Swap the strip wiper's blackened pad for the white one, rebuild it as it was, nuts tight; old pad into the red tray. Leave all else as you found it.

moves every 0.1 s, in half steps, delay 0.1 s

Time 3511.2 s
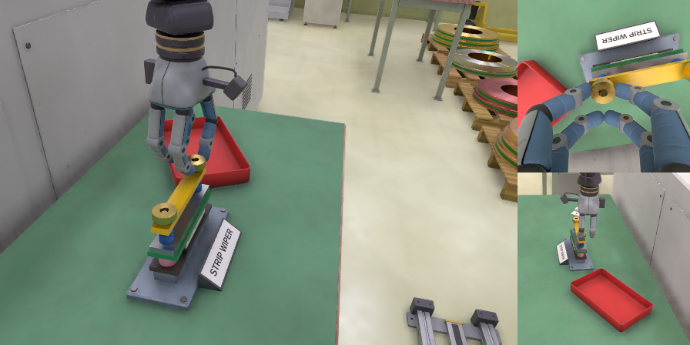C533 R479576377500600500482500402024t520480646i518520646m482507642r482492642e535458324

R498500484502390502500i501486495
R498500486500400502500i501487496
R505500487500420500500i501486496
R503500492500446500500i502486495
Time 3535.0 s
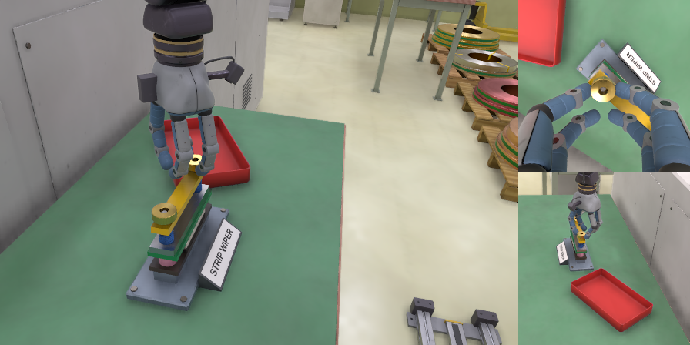C533 R480576373499600500558500418025t518479647i518520647m482513644r482487644e536457322

Ri502489497m500497499r500503499
R500500500500502500500t500505498i501494498m500499499r500501499
R500500500500508500500t499500500i500500501m500501501r500499501
R498500502500520498500t500499500i500501500m500503501r500497501
R496500504500536498500i500501500
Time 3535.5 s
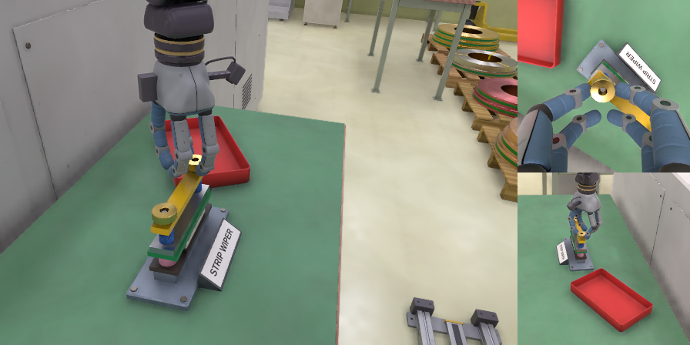C533 R480576373500600500552500415027t518478647i518521647m482512644r482488644e536457322

R497500508500558500500t500499499i500501499m500503500r500497500
R497500512500584500500t500499500i500501500
R498500516498600500500t500495500i500505500m500506501r500494501
R500500516498608500500t500493500i500507500m500511501r500489501
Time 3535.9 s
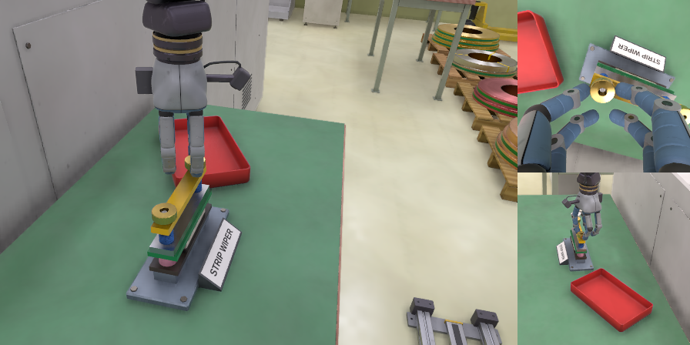C533 R479576376500600500502500400030t518476647i518523647m482515644r482485645e535458324

R504500516500608500500t500495500i500505500m500511502r500489502
R506502515500608500500t500499500i500503500m500509502r500491502
R510502513498608500500m500505501r500495501
R514500513498610500500
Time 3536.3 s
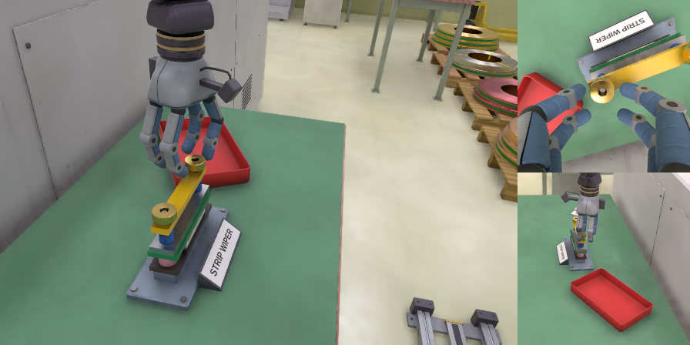C533 R480576379500600500433500426040t518472647i518528647m482526647r482474647e536458325

R515500508500610500500
R515500506500608500500m500501500r500499500
R514500502498608500500
R516500502498608500500
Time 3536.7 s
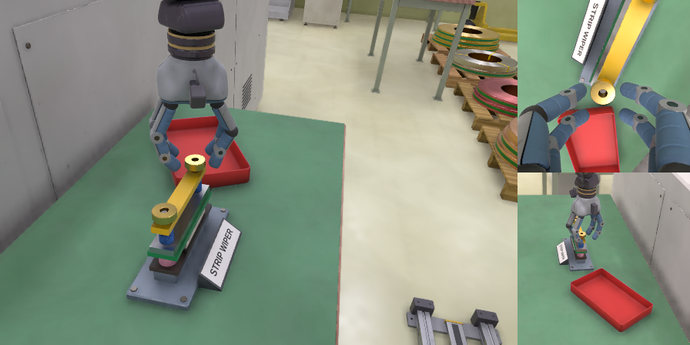C533 R483576380500600500400500493040t518472647i518528647m482528646r482472647e537458326

R516500498500608498500
R515500494500608498500
R513500490498610500500
R513500488498610500500
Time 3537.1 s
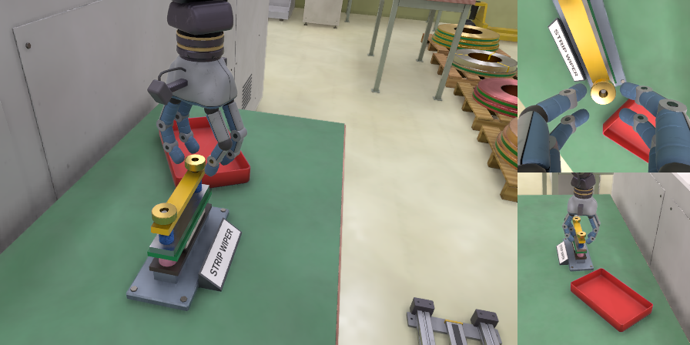C533 R486576379500600500423500564040t518472647i518528647m482528646r482472647e539457325

R509500491500586500500
R503500494500544500500
R502500498
R500500500500502500500
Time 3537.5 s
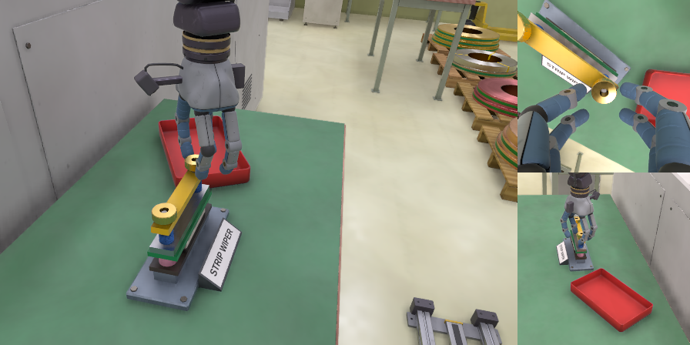C533 R487576378500600500453500588040t518472647i518528647m482528646r482472647e540456324

hold
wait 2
Rt500504500i500496500m500497500r500504500
Rt500506500i500495500m500495500r500505500
Ri500495500r500505500
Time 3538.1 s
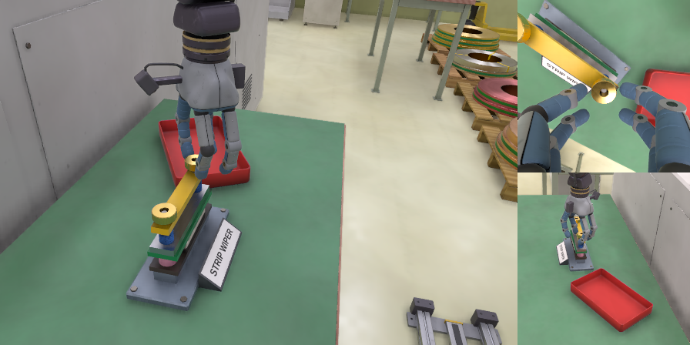C533 R487576378500600500454500589034t518475647i518525647m482526646r482475647e540456324

Rt500506500i500495500m500495500r500505500
Rt500505500i500495500m500495500r500505500
Rt500501500i500495500m500495500
Rt500504499i500495499m500497499r500503499
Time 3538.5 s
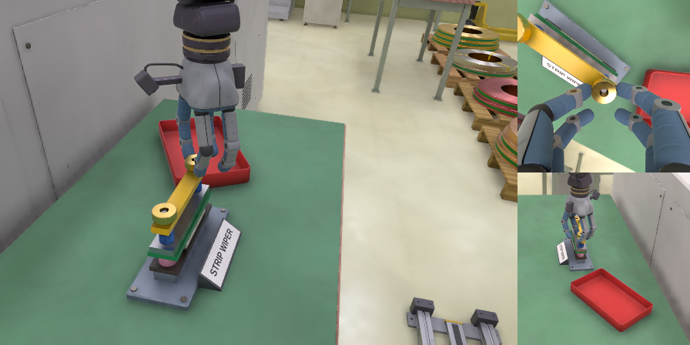C533 R487576378500600500454500589027t518479647i518522647m482521646r482480647e540456324

Rt500508497i500489496m500492497r500508497
Rt500513495i500484494m500487495r500514495
Ri500483493m500488495r500513495
R500500500500494500500t500514495i500482493m500490496r500510496
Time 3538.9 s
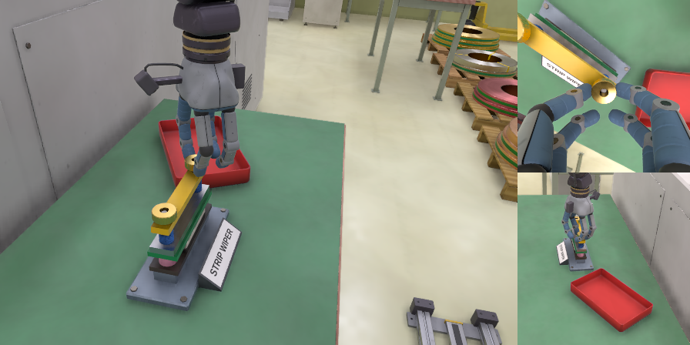C533 R487576378500600500454500589024t518480647i518521647m482509642r482492643e540456324

R498500502500486500500t500513496i500483494m500496499r500504499
R496500504500468500500t500511496i500485495m500500501r500500501
R495500507500450500500t500510497i500486496m500502502r500498501
R493500509500428500500t500508498i500489497m500504502r500497502
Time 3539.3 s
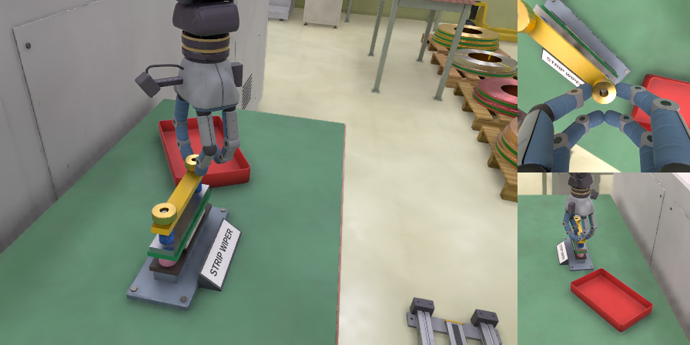C533 R487576379500600500436500577024t519481647i518521647m482508643r482493643e539456324

R489500509500406500500t500507498i500491498m500505502r500495502
R487500508502392500500t499505498i500493498m500506502r500494502
R485498508502388502500t499504499i500494499m500506502r500494502
R484498504502388502500i500495499m500505502r500495502
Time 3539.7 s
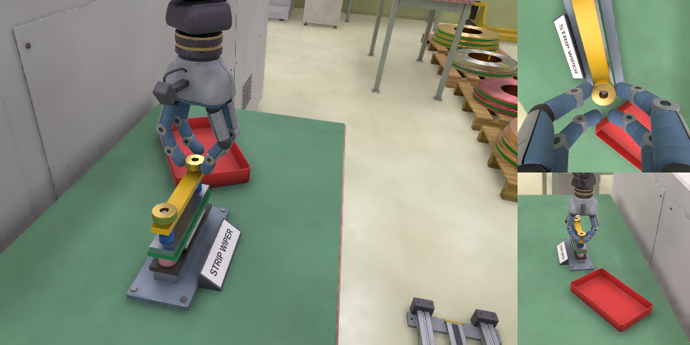C533 R484576380500600500404500527025t519480647i518521647m482513645r482488644e538457325

R482500500500388500500m500503500r500497500
R482500498502388500500t499506498i501494498m500501500r500499500
R483500494502388500500i501494498
R485500490502388502500t499507498i501493498m500498500r500502500
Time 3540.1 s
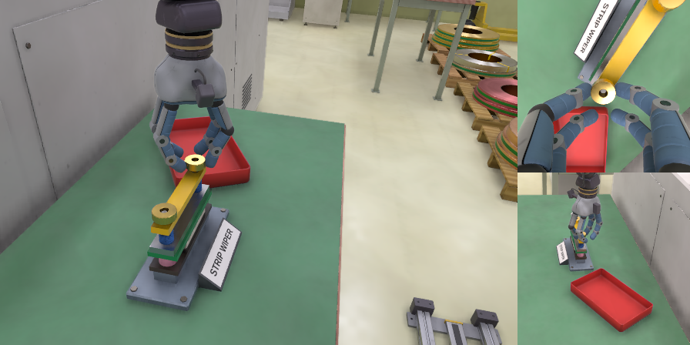C533 R481576380500600500417500444025t519480647i518521647m482516645r482485645e536458326

R488500485500388500500t500509497i501490497m500496499r500504499
R492500485500388500500i501490497m500495498r500505498
R492500485500388500500i501491497m500497499r500503499
R496500482500388500500t499508498i501492498m500500499r500500499
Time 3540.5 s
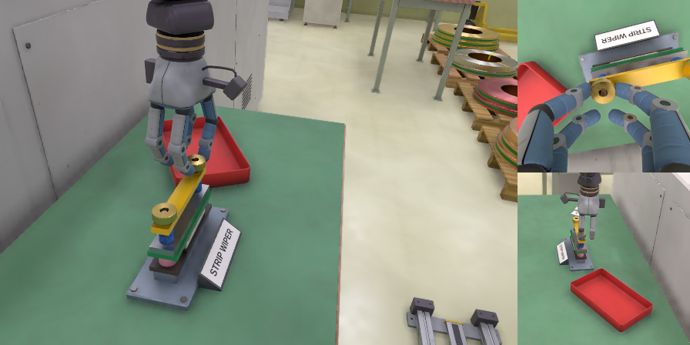C533 R479576377500600500481500402025t519480647i518520647m482512644r482489644e535458324

R498500482502388502500t499507498i501493498m500502501r500498501
R500500484502400502500i501494498m500503501r500497501
R505500487500418500500t499506498i501495498m500503501r500497501
R503500492500446500500i501494498
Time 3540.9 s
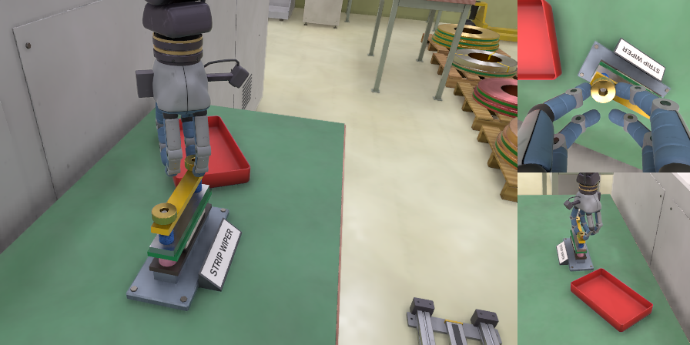C533 R479576374500600500548500412025t519479647i518521647m482514645r482486645e536457323

R502500496500474500500i501494498m500501500r500499500
R502498498t500508497i501491497m500497499r500503499
Rt500510496i501489496m500495498r500505498
Rt500511496i501488496m500494498r500506498
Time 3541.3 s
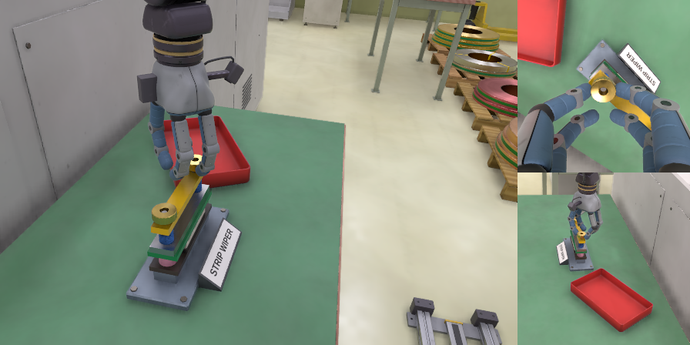C533 R480576373500600500558500419025t519480647i518520646m482513644r482488644e536457322

R500500500500504500500t500506499i501494499m500499500r500501500
R500500500500510500500t500500501i500501500m500503501r500497501
R498500502500522500500t500499500m500505501r500495501
R498500504500536500500i500501500m500505501r500495501
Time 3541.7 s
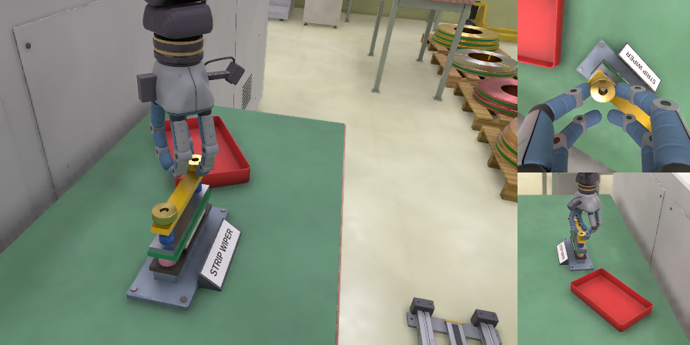C533 R479576373500600500552500415027t519478648i518521647m482513644r482488644e536457322

R497500508498558500500t500499499i500501500
R498500514498588500500i500502500m500503501r500497501
R498500516498608500500t500496500i500505500m500506501r500494501
R502500518500614498500t500494499i500507500m500510501r500489501
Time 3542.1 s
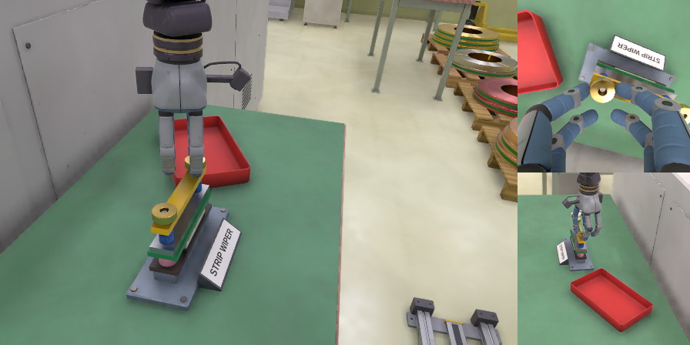C533 R479576375500600500509500400030t519477647i518522647m482517645r482484645e535457323

R504500518500616498500i500505500m500509501r500490501
R508502515500616500500t500498499m500507501r500492501
R512500513500616500500
R514500513498616500500
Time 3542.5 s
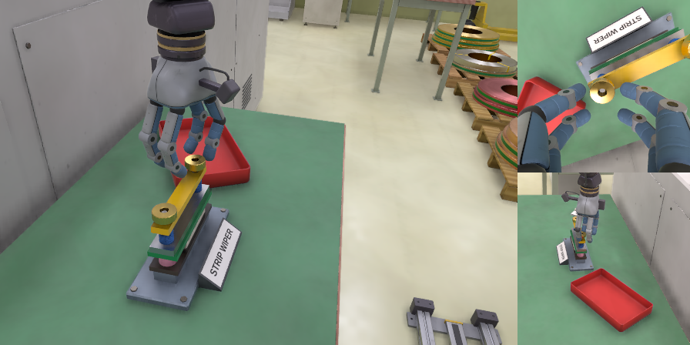C533 R480576379500600500427500431040t519472646i518528647m482527646r482473646e536458325

R515500508498616500500
R517500504500616500500m500501500
R518500502500616500500
R518500500498616500500
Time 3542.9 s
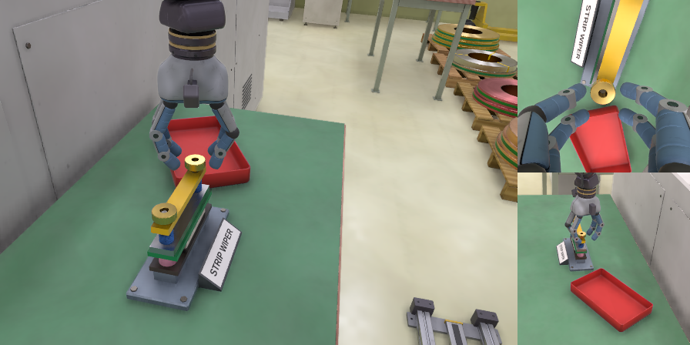C533 R484576380500600500400500506040t519472646i518528647m482528646r482473646e537458325

R516500496498616500500
R515500490500616500500
R513500486500616500500
R511500487498616500500
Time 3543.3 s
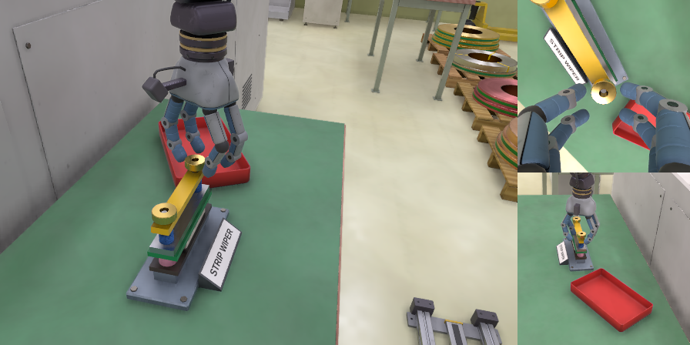C533 R486576379500600501428499570040t519472646i518528647m482528646r482473646e539457325

R506502485498616500500
R504500483498616498500
R500500482498616498500
R498500482498616500500
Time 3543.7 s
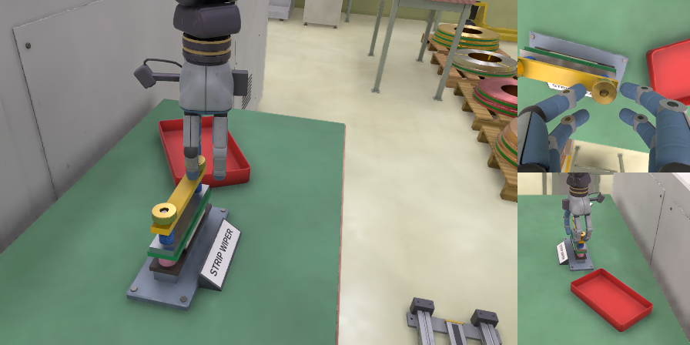C533 R488576376500600500501500600040t519472646i518528647m482528646r482473646e540455323

R494500483500616500500
R490500485500616500500
R486500487500616500500
R485500490498616500500
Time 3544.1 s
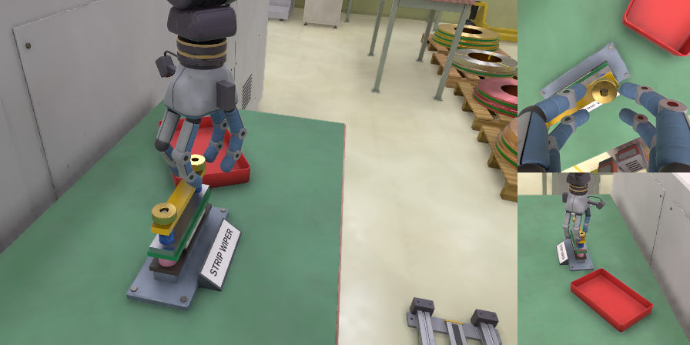C533 R486576372500600500580500560040t519472646i518528647m482528646r482473646e540455321

R483500494498616500500
R484502498498616500500
R484500500500616498500
R482500504498616498500
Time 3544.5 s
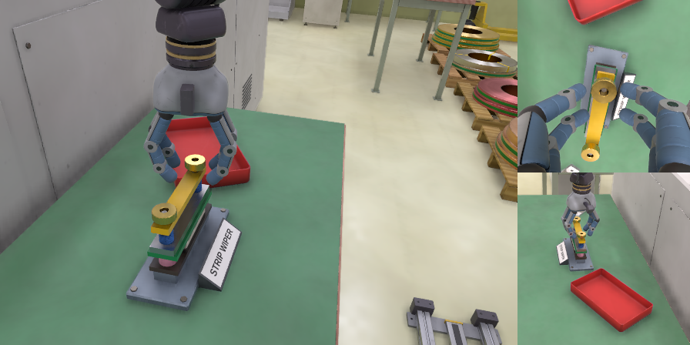C533 R483576371500600500599500483040t519472646i518528647m482528646r482473646e538455321

R486500504500592500500
R494500503500548500500
R498500500500514500500
hold
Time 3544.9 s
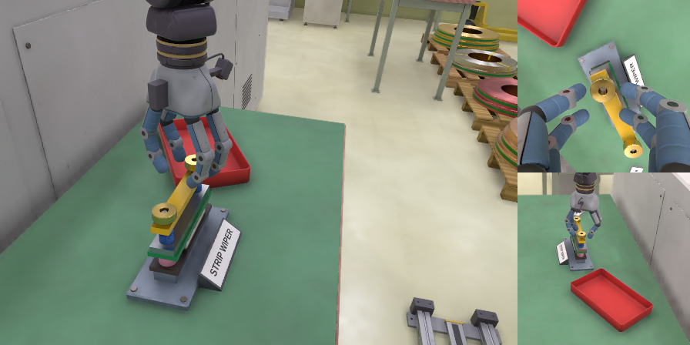C533 R481576372500600500583500444040t519472646i518528647m482528646r482473646e537456322

hold
Rt500503500i500496500m500497500r500503500
Rt500506500i500495500m500493500r500504500
Rt500509500i500495500m500494500r500504500
Rt500504500i500495500r500504500
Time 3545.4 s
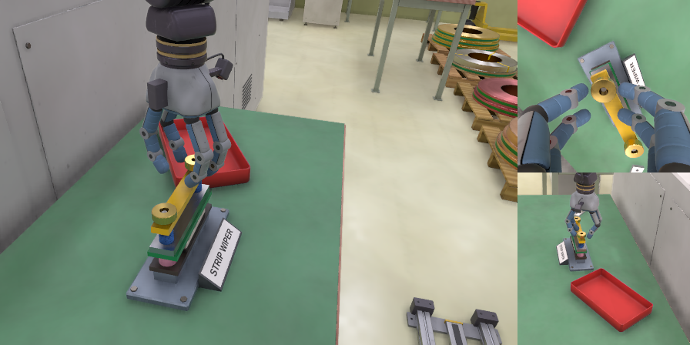C533 R481576372500600500583500445031t519477646i518524647m482523646r482476646e537456322

Rt500504500i500495500m500496500r500504500
Rt500499500i500495500m500496500r500504500
Rt500501500i500498499m500499500r500501500
Rt500505498i500492497m500495498r500505498
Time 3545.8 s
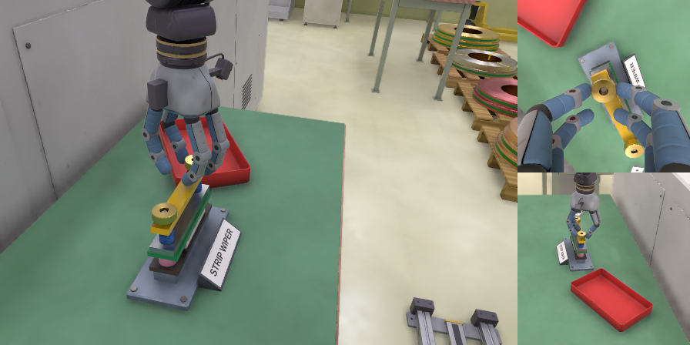C533 R481576372500600500583500445028t519478647i518522647m482519646r482480646e537456322

Rt500510497i500487495m500489496r500511496
Rt500512496i500483494m500486495r500515495
R502500500500494500500r500511496
R502500500500486500500t500512496i500482494m500493498r500507498
